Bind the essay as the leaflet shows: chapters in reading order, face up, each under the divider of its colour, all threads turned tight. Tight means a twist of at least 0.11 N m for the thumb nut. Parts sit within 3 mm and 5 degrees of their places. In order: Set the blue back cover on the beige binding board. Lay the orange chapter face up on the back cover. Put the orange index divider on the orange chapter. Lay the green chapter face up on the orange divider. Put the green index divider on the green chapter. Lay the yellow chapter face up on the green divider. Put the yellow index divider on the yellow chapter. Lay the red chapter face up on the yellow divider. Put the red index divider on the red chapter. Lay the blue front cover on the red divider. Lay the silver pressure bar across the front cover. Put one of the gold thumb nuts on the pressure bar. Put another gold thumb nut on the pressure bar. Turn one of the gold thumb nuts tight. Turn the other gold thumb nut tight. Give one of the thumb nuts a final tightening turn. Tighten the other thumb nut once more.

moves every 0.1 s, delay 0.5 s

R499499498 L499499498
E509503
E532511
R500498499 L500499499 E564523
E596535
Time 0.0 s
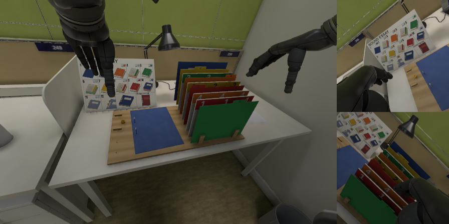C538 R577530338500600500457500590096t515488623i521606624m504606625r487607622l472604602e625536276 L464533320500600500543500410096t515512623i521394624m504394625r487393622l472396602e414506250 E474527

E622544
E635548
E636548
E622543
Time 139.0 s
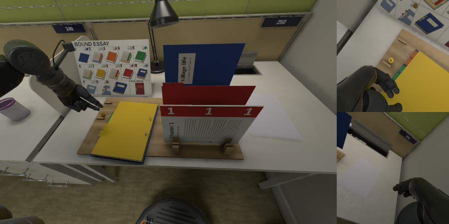C550 R631527274500600500521500598096t515488623i521606624m504606625r487607622l472604602e628528190 L431579330555583490570448451016t515469625i523438626m507438625r490460566l479461559e368546269 E513540

L535476491515514521500e539456528
L536475490515514521500e543445520
L536477490515515521500e546446514
L538478490513515519500e548445506
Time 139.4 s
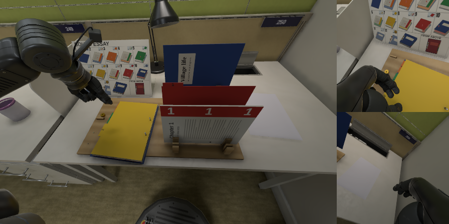C550 R631527274500600500521500598096t515488623i521606624m504606625r487607622l472604602e628528190 L446569327524597503567485428016t515469625i523438626m507438625r490460566l479461559e378538284 E513540

L544484489508515513500e550448499
L551488488502516508500e549451492
L557493487496516503500e547463493
L563497487491516498500e544481502
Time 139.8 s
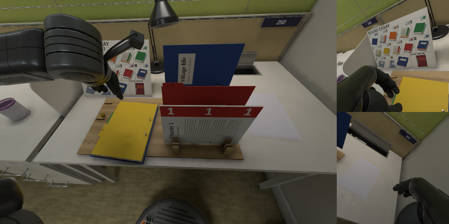C550 R631527274500600500521500598096t515488623i521606624m504606625r487607622l472604602e628528190 L460558324495597523549522416016t515469625i523438626m507438625r490460566l479461559e396517294 E513540

L565500487488516496500e541496510
L566500487488517496500e541501511
L563502488490515496500
L558505489492512496500m500499500
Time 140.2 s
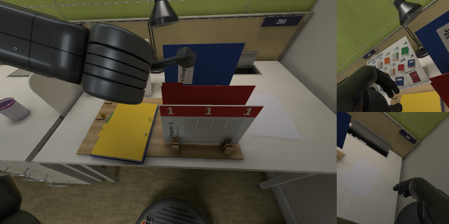C550 R631527274500600500521500598096t515488623i521606624m504606625r487607622l472604602e628528190 L478553321487594531527534410016t515469625i523438626m507438625r490460566l479461559e418496292 E513540

L547508492494508497500
L535509495496505498500
L518506497
L505502499
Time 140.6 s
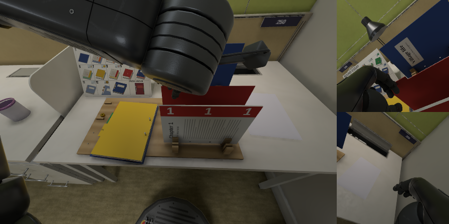C550 R631527274500600500521500598096t515488623i521606624m504606625r487607622l472604602e628528190 L507554315496598518506518402016t515469625i523438626m507438625r490460566l479461559e436495296 E513540

hold
hold
hold
hold
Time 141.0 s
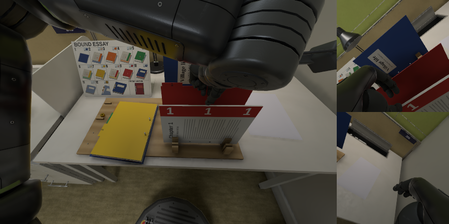C550 R631527274500600500521500598096t515488623i521606624m504606625r487607622l472604602e627527190 L526558311500599511496511401017t515469625i523438626m507437625r490460566l479461559e448498299 E513540

L498499499
hold
hold
hold
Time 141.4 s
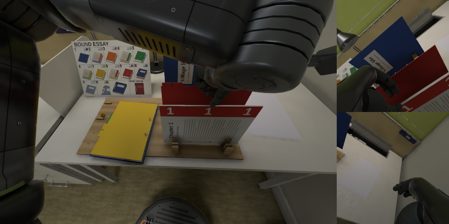C550 R631527274500600500521500598096t515488623i521606624m504606625r487607622l472604602e628528190 L526558312500599511496511401017t515469625i523438626m507437625r490460566l479461559e448499299 E513540

L498502499e502498498
L498507499m500501500
L499511499
L499513499t500499500i500501500
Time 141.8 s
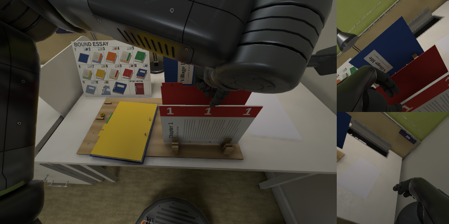C550 R631527274500600500521500598096t515488623i521606624m504606625r487607622l472604602e628528190 L526558311501599511496511401017t515469625i523438626m507437625r490460566l479461559e448499299 E513540

L499514499
L499514498t500496500i500503500m500503500
L499512497t500496499m500501500
L498508497t500491497i500505498m499504498r500499498l500500499
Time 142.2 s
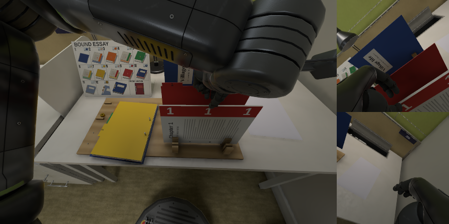C550 R631527274500600500521500598096t515488623i521606624m504606625r487607622l472604602e628528190 L526561311501599511496511401016t515469625i523438626m507438625r490460566l479461559e448499299 E513540

L498504498t500499500i500501500m500502500r500499500l500500501
Lr500500501l500500501
Lt500503501m500498501
L499499499t500499500i500502500m500502500
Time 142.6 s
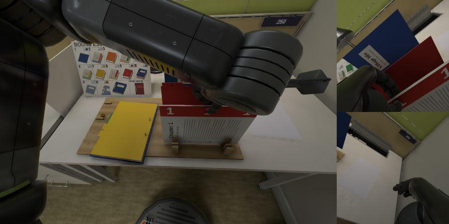C550 R631527274500600500521500598096t515488623i521606624m504606625r487607622l472604602e628528190 L526567310500599511496511401010t515465624i523440626m507440625r490460566l479461559e450501301 E513540

Lt500495500i500506500m500505500
Lm500505500
Lt500495500i500506500m500505500
Lt500496498i499503499m500502499
Lt501488495i498506497m499504497r500500498l500500498
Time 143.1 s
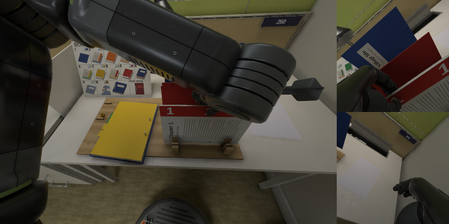C550 R631527274500600500521500598096t515488623i521606624m504606625r487607622l472604602e628528190 L526568310501599511496511401008t515464624i524441626m506441625r490460566l479461560e450502301 E513540

Lt502481492i498509496m499507496r500500497l501500497
Lt502480492i498510496m499508496
Li498510496r500500497l501499497
Lr500500497
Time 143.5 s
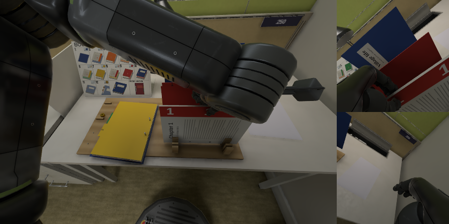C550 R631527274500600500521500598096t515488623i521606624m504606625r487607622l472604602e628528190 L526568310501599511496511401002t515462625i524446627m507445626r490460566l479461560e450502301 E513540

Lr500500497l500500498
Lr500500497l500500498
hold
L498497500r500499497l500499498
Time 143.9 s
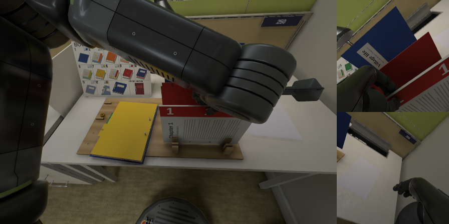C550 R631527274500600500521500598096t515488623i521606624m504606625r487607622l472604602e628528190 L526568310500599511496511401000t515460624i524446626m506445625r490460562l479460556e450502301 E513540

L496487500496500500500
L492476501493500500500
L482468502492500500500r499499499l500499498e475492495
L471464503493500500500
L457469503496500500500
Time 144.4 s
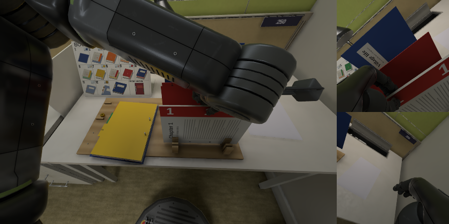C550 R631527274500600500521500598096t515488623i521606624m504606625r487607622l472604602e628528190 L526568310500599511496511401000t515461624i524446626m506445625r491460559l479460553e450502301 E513540

L443478504r500499499
L434486504e434507488
L430490504e431513483
L427492503e429521478
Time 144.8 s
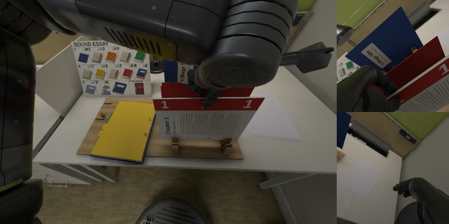C550 R630527274500600500521500598096t515488623i521606624m504606625r487607622l472604602e628527190 L517554311500600500496500400000t515461624i524446626m506446625r490459557l478459551e439499300 E513540

L427493503e432529474
L427493504e435534468
L429493504499499500500e442538465
L436494505497497499500e454537468
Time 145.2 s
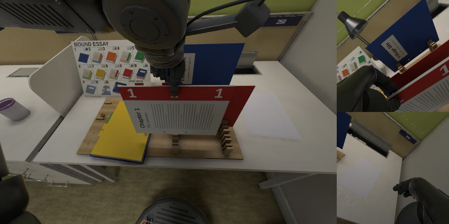C550 R631527274500600500521500598096t515488623i521606624m504606625r487607622l472604602e628528190 L492550312501600499496499400000t515461624i524446626m506446625r490458556l478459551e411503295 E513540

L446496506495494497500e468531473
L461499509492488494500
L475502510489484492500
L485504511486481490500
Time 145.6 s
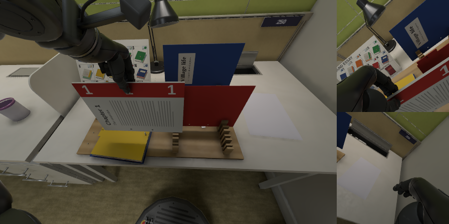C550 R631527274500600500521500598096t515488623i521606624m504606625r487607622l472604602e628528190 L459547314502600498497498400000t515461624i524446626m506446625r490458556l478459551e384517281 E513540

L489505512485479488500
L490505512485478488500
L489505510486479488500
L489505510486479488500
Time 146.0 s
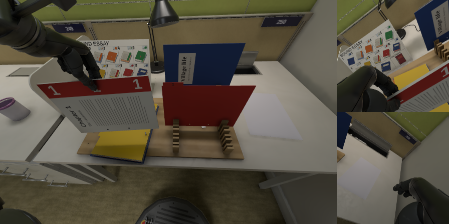C550 R631527274500600500521500598096t515488623i521606624m504606625r487607622l472604602e628528190 L444547317513598486514485402000t515461624i524446626m506446625r490458556l478459551e374528273 E513540

L489506510485478488500
L490506509485478488500
L490506509485479488500
L489506509485479488500
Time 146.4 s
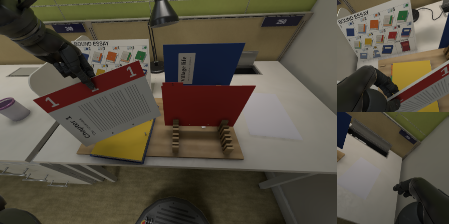C550 R631527274500600500521500598096t515488623i521606624m504606625r487607622l472604602e628528190 L441549321537589474538460417000t515461624i524446625m506446624r490458556l478459551e373530273 E513540

L489507508485479488500e496505494
L490506508486479487500
L490506508486479487500
L491510507486481487500
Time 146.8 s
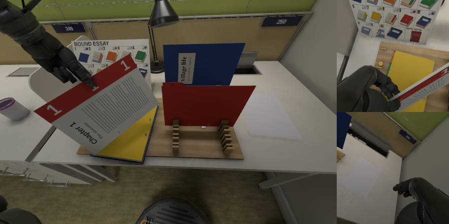C550 R631527274500600500521500598096t515488623i521606624m504606625r487607622l472604602e628528190 L438552325558576471551438440000t515461624i524446625m506446624r490458556l478459551e372534273 E513540

L492514506487483487500
L493523504490488486500
L494532502493493486500
L496539501495497485500
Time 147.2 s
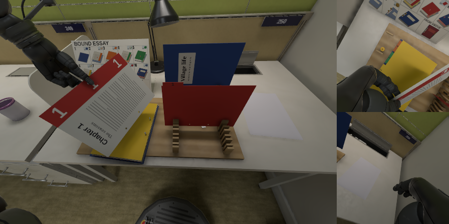C550 R631527274500600500521500598096t515488623i521606624m504606625r487607622l472604602e628528190 L434554328579557478551419472000t515462624i524447625m506446624r490458556l478459551e370536270 E513540

L498541500497499485500
L498538500499499487500
L498530499499500490500t502479492i498510496m500506498r500499499
L499516499499500494500
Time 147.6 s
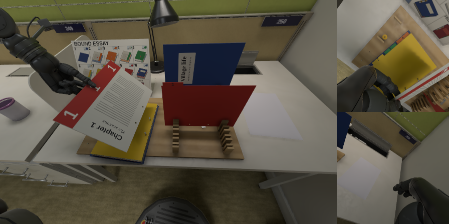C550 R631527274500600500521500598096t515488623i521606624m504606625r487607622l472604602e628528190 L432564331592538487537407494001t515462624i524447625m506446624r490458556l478459551e367543265 E513540

hold
hold
hold
hold
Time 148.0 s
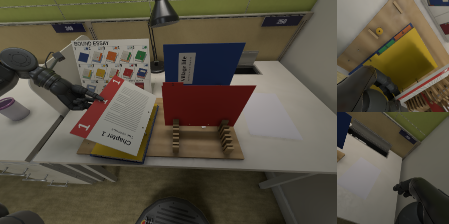C550 R631526274500600500521500598096t515488623i521606624m504606625r487607622l472604602e629528190 L431579331597519487519402497001t515462624i524447625m506446624r490458556l478459551e366548261 E513540

hold
L501499500500500499500
hold
hold
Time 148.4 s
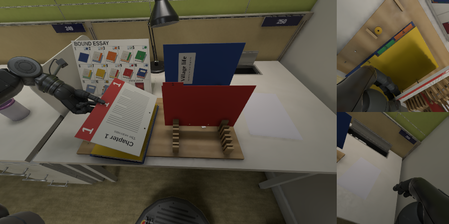C550 R631527274500600500521500598096t515488623i521606624m504606625r487607622l472604602e628528190 L431580331598518487518402498001t515462625i524447625m506446625r490457556l478459551e365549261 E513540

hold
L500503499499500499500
L499508498
L497511498498499498500
L497512498498498498500t503479491
L497512499498498498500
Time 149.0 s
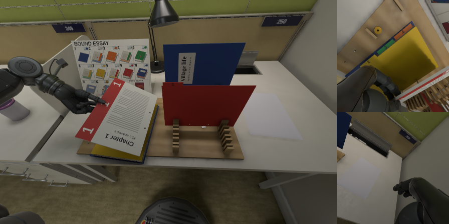C550 R631527274500600500521500598096t515488623i521606624m504606625r487607622l472604602e628528190 L432580331598517487517402498001t515462625i524447625m506446625r490457556l478459551e366548261 E513540

L498510499498499499500
L498508499
L499505500499500500500
L499502500499502500500
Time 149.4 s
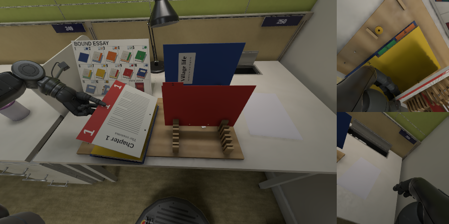C550 R631527274500600500521500598096t515488623i521606624m504606625r487607622l472604602e628528190 L431584330598516487516401500001t515462625i524447625m506446625r490457556l478459551e365549260 E513540

L500499501499503500500
L500499501498504500500
L500499500498504500500
L500498500
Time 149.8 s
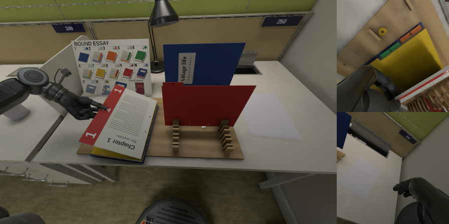C550 R631527274500600500521500598096t515488623i521606624m504606625r487607622l472604602e628528190 L430589330598515488515401503001t515462624i524447625m506446625r490457556l478459551e365550260 E513540

L499498499500500500500
L499498499501498500500
L498498499502495499500
L498498498503494499500
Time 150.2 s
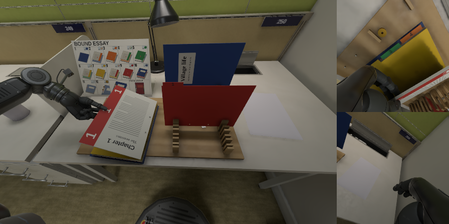C550 R631527274500600500521500598096t515488623i521606624m504606625r487607622l472604602e628528190 L430589331597515484516401504000t515462624i524447625m506445625r490457556l478459551e366549263 E513540

L498498498503495500500
L497500500502497501500
L496502501500499502500t504478491
L495504501499501504500
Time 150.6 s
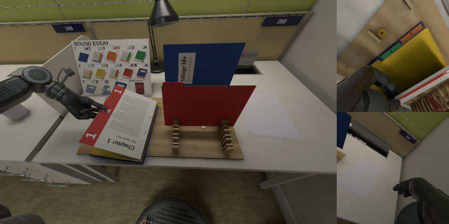C550 R631527274500600500521500598096t515488623i521606624m504606625r487607622l472604602e628528190 L430589330598516485517401504001t515462624i524447625m506445625r490457556l478459551e366549261 E513540

L494506501499503505500
L494512501500503504500
L493518501
L493522501500500502500
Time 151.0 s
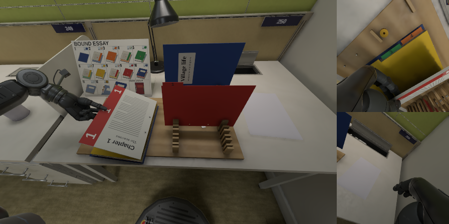C550 R631527274500600500521500598096t515488623i521606624m504606625r487607622l472604602e628528190 L429590330598518491518402502000t515461624i524447625m506445625r490457556l478459551e365550259 E513540

L495521500500499503500
L497513500
hold
Lt503481492i497511495m499509496
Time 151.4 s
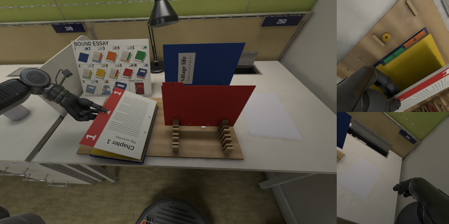C550 R631527274500600500521500598096t515488623i521606624m504606625r487607622l472604602e628528190 L427594331596523487523403501000t515461624i524446625m506445625r490457556l478459551e365550261 E513540

hold
L499500500
L500502500501500503500
L500504501501500507500
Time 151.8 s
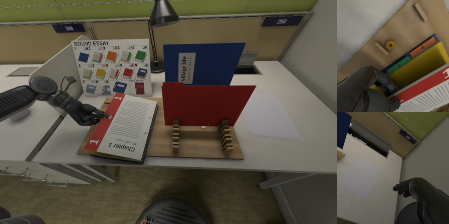C550 R631527274500600500521500598096t515488623i521606624m504606625r487607622l472604602e628528190 L426601331596526488526403502000t515460624i524446625m506445626r490457556l478459551e366550261 E513540

L500505502502500510500
L500506501502500511500
L500506501501500511500
L500505501501500509500t503486495i497509497m500507497e501496504
L500502500501500506500t501495499i499503499m500503499e500496502
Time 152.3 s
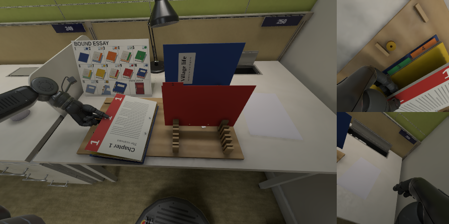C550 R631527274500600500521500598096t515488623i521606624m504606625r487607622l472604602e628528190 L426603331595530488531405501000t515460624i524446625m506445626r490457556l478459551e366550262 E513540

L500499500t500501500i500500499m500500499
L499498500t500502500i500500499m499499499
L498497500t500502500i500499499m500499499
L496497500t500503500i500499500m500499500
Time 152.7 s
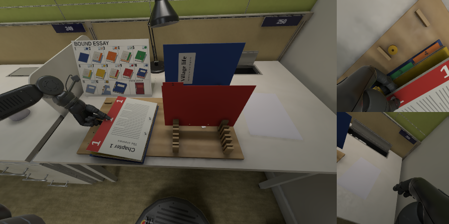C550 R631527274500600500521500598096t515488623i521606624m504606625r487607622l472604602e629528190 L426607332588545489546411498000t515459624i524445626m507444626r490457556l478459551e367550264 E513540

L494498500t500505500i500496500m500496500r500501501l500501501
L492499501i499496500m500497499r500501502l501502503
L490499501r500501505l500502505
L488499501r500501504
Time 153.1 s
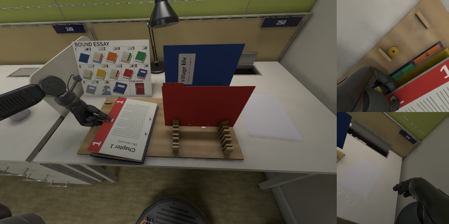C550 R631527274500600500521500598096t515488623i521606624m504606625r487607622l472604602e629528190 L425607332588546489547412498004t515462624i524443626m506442626r490457556l478459551e366549264 E513540

L487499501i499500499m500501499r500501507l500500502
L492499501i500501499m500502499r500501505l500499503
Li500501500r500501504
Lt500501500m500501500l501500502
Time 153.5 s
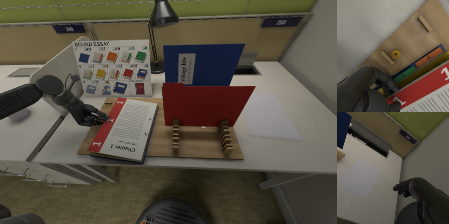C550 R631527274500600500521500598096t515488623i521606624m504606625r487607622l472604602e629528190 L422606332588546489547412498014t515466624i524438626m506437626r490458558l479461554e366549263 E513540

Ll501500501
L500499500l500500501
Ll500500501
hold
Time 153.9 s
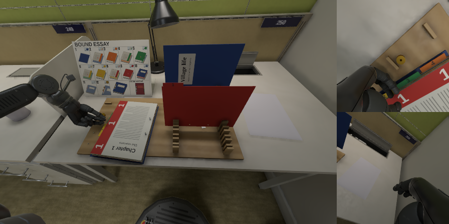C550 R631527274500600500521500598096t515488623i521606624m504606625r487607622l472604602e629528190 L419606333588546489546411498013t515466624i524438625m506439625r490460565l478460557e366549262 E513540

L500499501
Ll500501501
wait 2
L498487500t500501500m500499500
L497473500501501501500i500499500
L501464501504503505500
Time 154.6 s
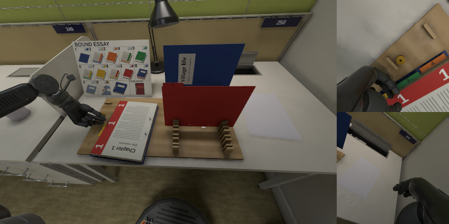C550 R631527274500600500521500598096t515488623i521606624m504606625r487607622l472604602e629528190 L419606333588546489547412498013t515467624i523439625m506439625r490460566l478461560e366549262 E513540

L509462501507506509500
L519464500511511514500
L527466500514514518500
Re500501500 L531468500515515520500e509482519
L533470499515515521500
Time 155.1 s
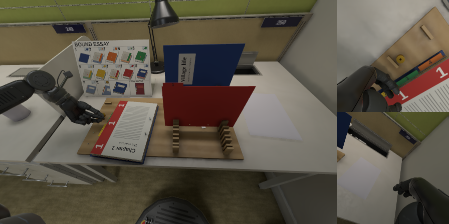C550 R631527274500600500521500598096t515488623i521606624m504606625r487607622l472604602e629528190 L418597333586549489549413495015t515468624i523438625m506438625r490460566l478461560e366549262 E513540

L533470499516515521500
L534471498516516521500
L533471498516516521500
L533471498516515520500
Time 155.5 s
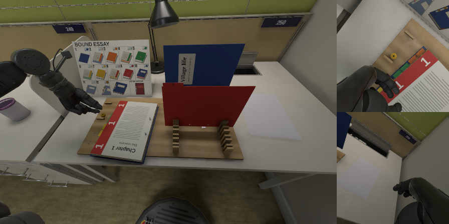C550 R631527274500600500521500598096t515488623i521606624m504606625r487607622l472604602e629528190 L426585333572568486564428473015t515468624i523438625m506438625r490460566l478461560e368544267 E513540

L533472497516515520500e528466523
L533472497516515521500
L532473497516515521500
L533474497515516521500e537462514
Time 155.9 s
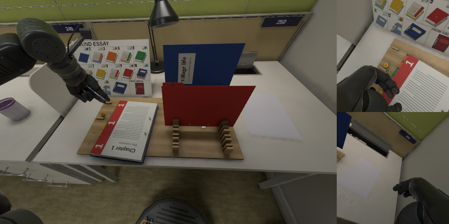C550 R631527274500600500521500598096t515488623i521606624m504606625r487607622l472604602e628528190 L440571333539592493572464441015t515468624i523438625m506438625r490460566l478461560e375533278 E513540

L534474496515516520500e539458507
L535475496514516518500e540463505
L541481496509516514500e540472508
L549487497503516508500e541480510
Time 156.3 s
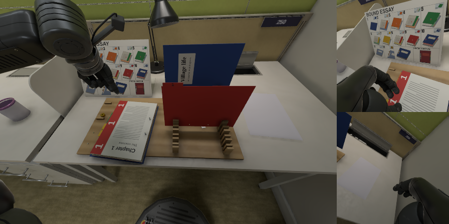C550 R631527274500600500521500598096t515488623i521606624m504606625r487607622l472604602e628528190 L452561333513599508564498423015t515468624i523438625m506438625r490460566l478461560e389519288 E513540

L558493498497516503500e542488513
L564498498492517499500e541494514
L567500498489517496500e541498514
L567500497489516496500
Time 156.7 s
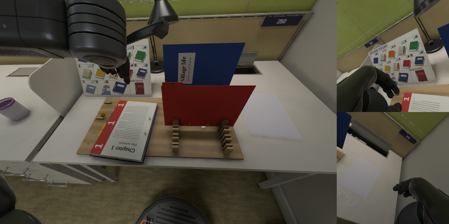C550 R631527274500600500521500598096t515488623i521606624m504606625r487607622l472604602e628528190 L469550332487595529537532413015t515468624i523438625m506438625r490460566l478461560e405503291 E513540

L564503497490514496500
L561506497491513496500t500501500i500499500m500499500
L549509498494509497500e537506507
L534509498497504498500
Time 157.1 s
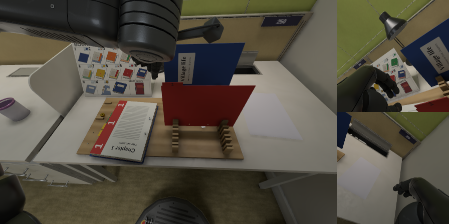C550 R631527274500600500521500598096t515488623i521606624m504606625r487607622l472604602e628528190 L496548331493597523514524404015t515468624i523438625m506438625r490460566l478461560e424499297 E513540

L517505498
L504501499
hold
hold
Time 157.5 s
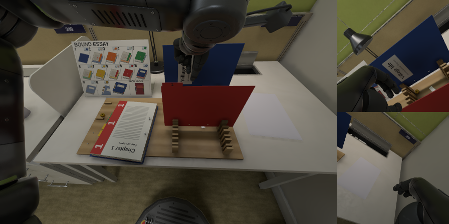C550 R631527274500600500521500598096t515488623i521606624m504606625r487607622l472604602e628528190 L520551330499599512498512401016t515469624i523437625m506438625r490460566l478461560e442502302 E513540

hold
hold
hold
L498499498
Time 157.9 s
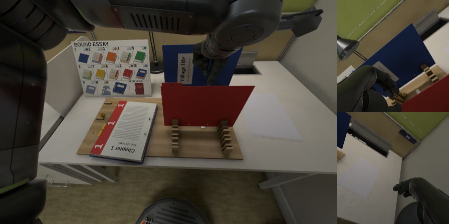C550 R630527274500600500521500598096t515488623i521606624m504606625r487607622l472604602e628528190 L527553330500599510497510401017t515469624i523437625m506437625r490460566l478461560e446503302 E513540

hold
L498498499
hold
hold
